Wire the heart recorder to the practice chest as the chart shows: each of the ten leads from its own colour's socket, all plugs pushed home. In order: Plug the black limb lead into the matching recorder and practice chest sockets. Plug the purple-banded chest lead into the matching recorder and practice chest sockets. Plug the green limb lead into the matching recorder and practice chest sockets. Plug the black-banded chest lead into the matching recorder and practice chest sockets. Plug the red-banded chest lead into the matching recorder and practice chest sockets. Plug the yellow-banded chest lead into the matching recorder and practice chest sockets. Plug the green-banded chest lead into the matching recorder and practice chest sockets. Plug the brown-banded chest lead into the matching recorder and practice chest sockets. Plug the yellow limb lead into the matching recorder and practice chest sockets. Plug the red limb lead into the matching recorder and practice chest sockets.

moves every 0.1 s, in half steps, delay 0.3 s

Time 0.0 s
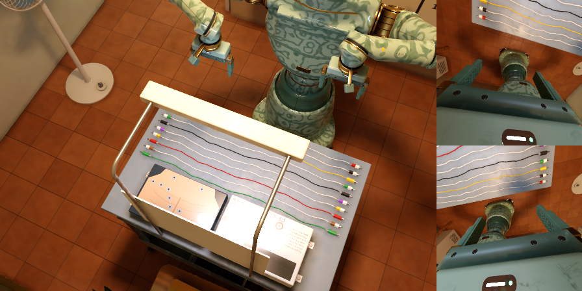C565 R483780450500600500408500540110e454744513 L583782426500600500408500538110e656735423

hold
B501500500
B504499499
R500500500 L500500500 B507498499
B510496499
B513495498
B516495497
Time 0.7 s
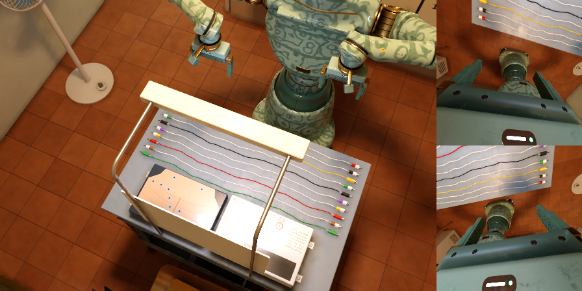C565 R482780449500600500408500540110e453744512 L582782424500600500408500539110e654735421

B519494497
B521493497
B523492496
B524492496
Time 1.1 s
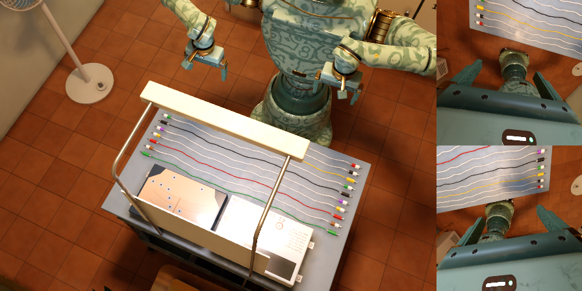C565 R477780446500600500409500540110e449744509 L577782420500600500408500539110e650735417

B525492496
B526492496
B526492496
B525492496
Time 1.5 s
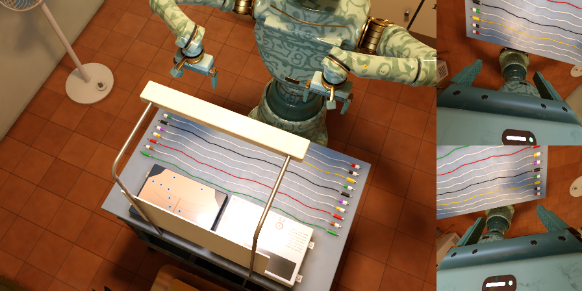C565 R468780438500600500409500542110e440744501 L567782411500600500409500540110e640735406

B523492496
B521493496
B519494497
B517494498
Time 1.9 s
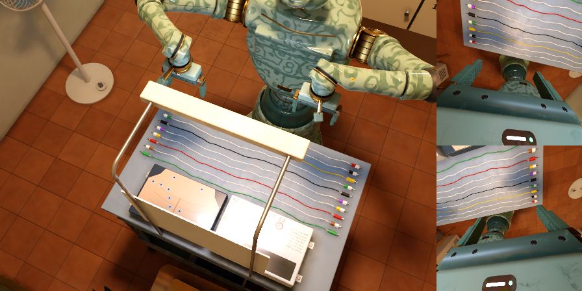C565 R460781431500600500410500543110e434744496 L559782403500600500409500541110e633735399

B514495498
B511497498
B508498498
B504498499
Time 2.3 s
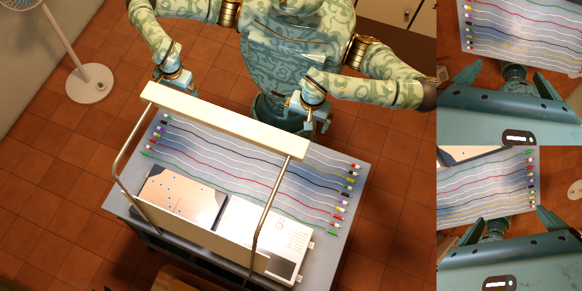C565 R453781426500600500410500543110e427744490 L553782397500600500409500542110e626735392

hold
hold
hold
hold
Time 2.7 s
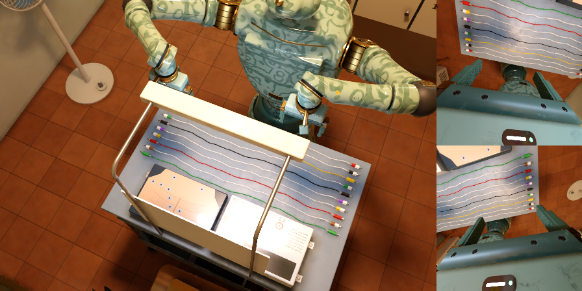C565 R451781424500600500410500544110e425744488 L550782394500600500410500543110e622735389

hold
hold
hold
R502500500
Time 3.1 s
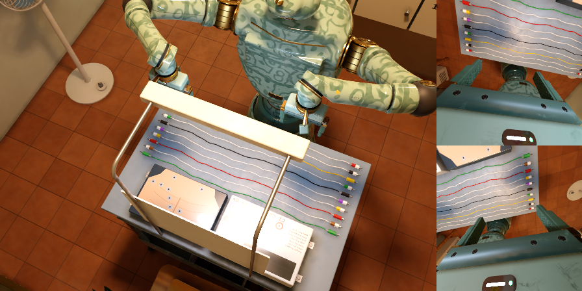C565 R451781424500600500410500544110e425744488 L550782395500600500410500543110e622735389

R504504499500500498500
R508508497499502496500
R511512494499504494500e500502498
R515516492497504490500e500500500
R521520491496506488500e498504500
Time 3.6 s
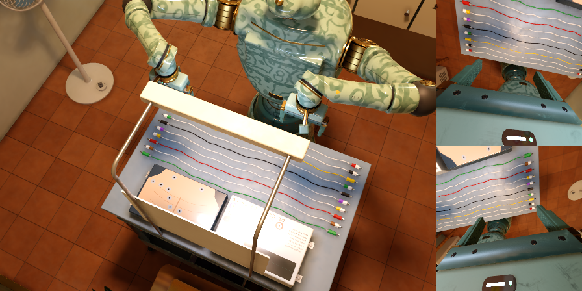C565 R452782424502600500410502544110e424745488 L550782395500600500410500543110e622735389

R527524490498508484500e496512499
R533528487497510480500e495514497
R538530485497514478500e496512499
R546530483498518474500e495514497
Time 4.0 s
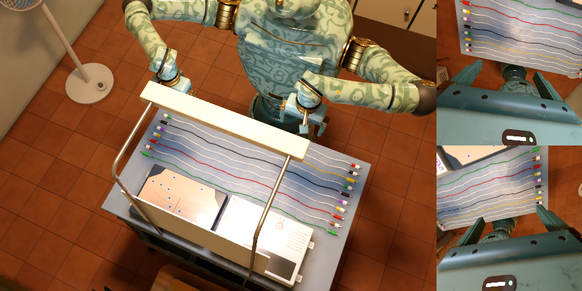C565 R456785422509600498412509548110e424745488 L550782395500600500410500543110e622735389

R554528484498522468500e494518499
R558526482499526464500e494518499
R562524481502532459500e494516501
R568520478506538455500e494520499
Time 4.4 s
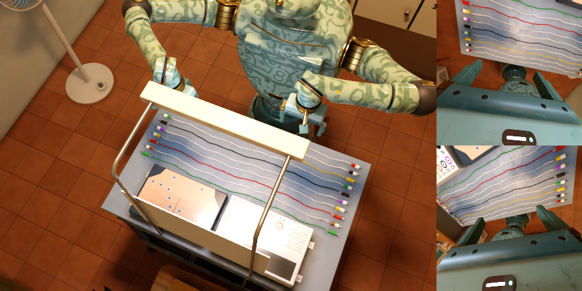C565 R467793417529595493424527559110e423749487 L550782395500600500410500543110e622735389

R569514474511544450500e494520499
R567508470515548445500e494522499
R560504467520556441500e492524503
R551500463526562438500e493524505
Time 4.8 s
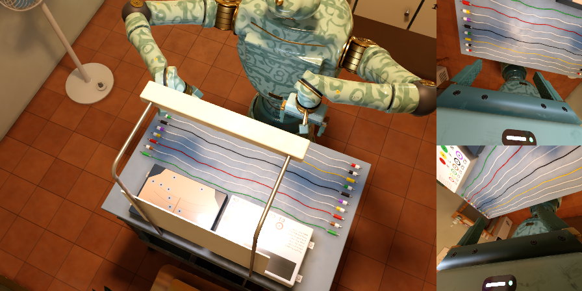C565 R481798412556582486456544578110e422753486 L550782395500600500410500543110e622735389

R540498456532566437500e490530503
R523500448538572436500e492532501
R504508445543576435500e493526505
R484518444547578435500e493524507
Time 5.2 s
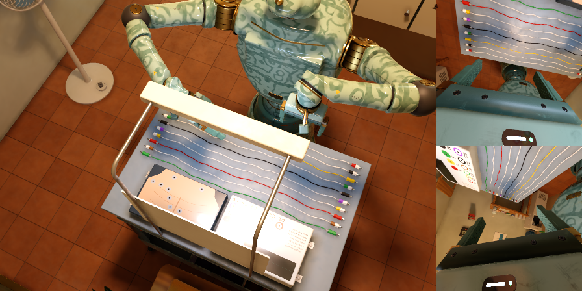C565 R492798404576558470507538592110e421756486 L550782395500600500410500543110e622735389

R466532444551582434500
R451552450554584438500
R438572460557586444500
R432584473558586453500
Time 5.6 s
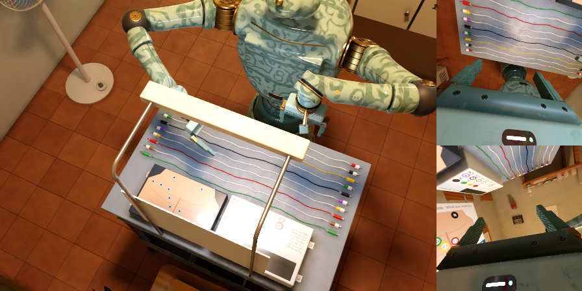C565 R491801392573535441566488574110e420762486 L550782395500600500410500543110e622735389

R430592490556582464500e505496481
R426590502553580474500e507496479
R425582515550578481500
R425570525546578485500
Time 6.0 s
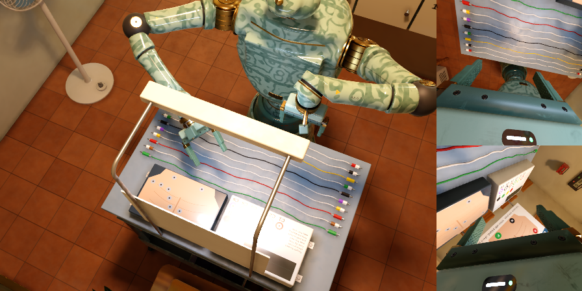C565 R477818384541542419578438507110e420765485 L550782395500600500410500543110e622735389

R428560534543578492500
R434548546542576496500
R442538559538572501500e518484467
R447530570537568507500e518486467
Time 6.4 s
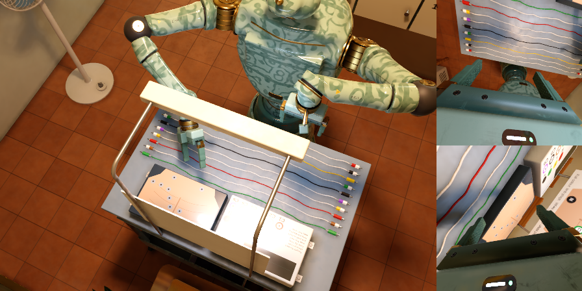C565 R459837389497571429546438436110e422762478 L550782395500600500410500543110e622735389

R456518575536560511500e520480469
R462508578534554515500e522482469
R469498579533548518500e520484471
R474492576531544520500e516490473
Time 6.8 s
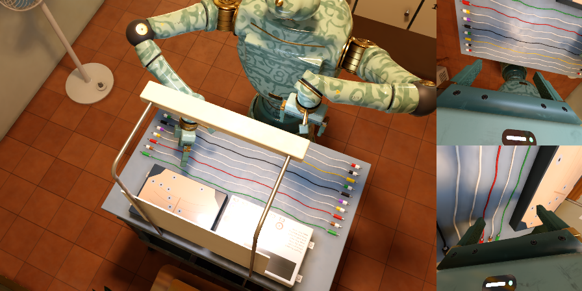C565 R448844402470585457511458410110e425760473 L550782395500600500410500543110e622735389

R479484570529538520500e520488473
R485476563527532520500e521484475
R488472556523526521500e517486477
R491474548521520519500e514494482
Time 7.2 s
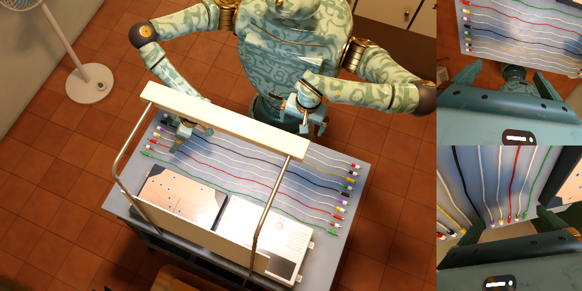C565 R442843421448586496478482404110e429756467 L550782394500600500410500543110e622735389

R493474539521516517500e514490482
R497472533516514516500e514490484
R498476529514512514500e508494487
R497480521512508510500e512494488
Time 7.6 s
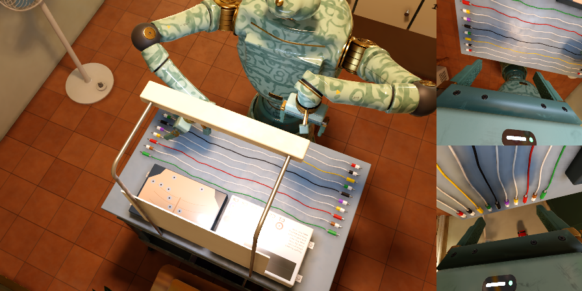C565 R440838431439578516466493406110e431755464 L550782395500600500410500543110e622735389

R496484515509506509500e507494493
R497486510507504507500e507498493
R501492508e505498495
R501496504e504498497
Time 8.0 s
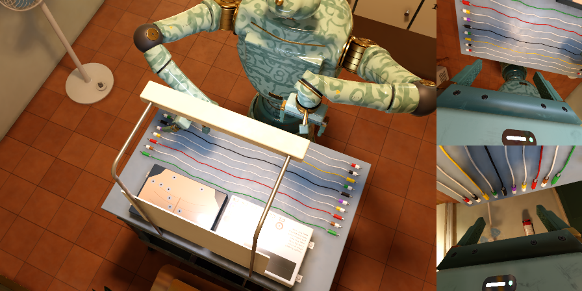C565 R439833436434570529459499409110e434753462 L550782395500600500410500543110e622735389

R500498502500500502500e502500498
hold
hold
hold
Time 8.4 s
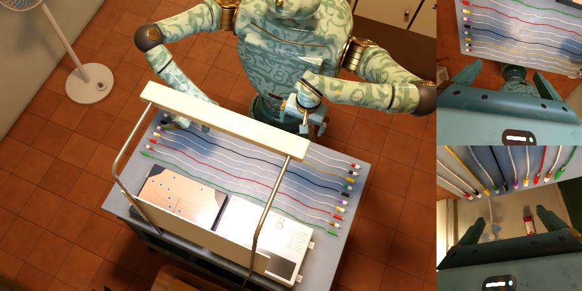C565 R439832438433567531458500409110e434752461 L550782395500600500410500543110e622735389

L502502500500502500500
L505514491497508494500
L513536478496520486500e489506493
L523558464495536478500e487508492
L536578455496550468500e480518485
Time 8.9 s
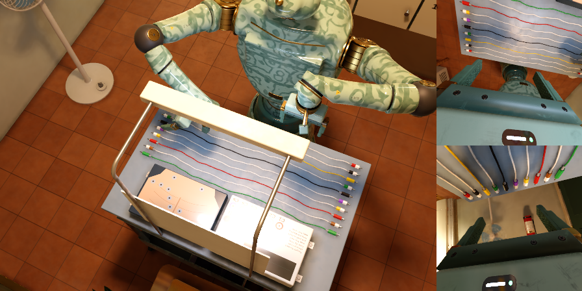C565 R439832438432567531458500409110e434752461 L551783394501600499411502545110e622736388

L549594449498562460500e475524481
L561602447504570453500e473528480
L574600449511578446500e471530480
L578592455516580443500e475530481
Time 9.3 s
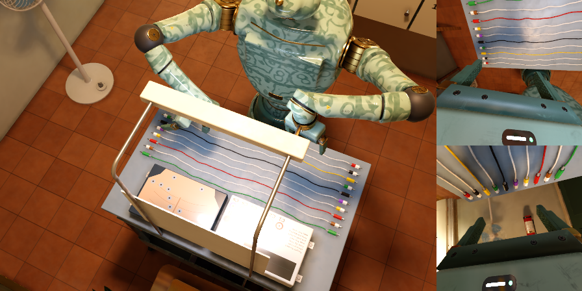C565 R439832438432567531458500409110e434752461 L556797386519598493430518569110e619738386

L579582461522576444500e475530483
L576570467527570446500e476530485
L567554474525562450500e482524488
L552540483523548460500e487518492
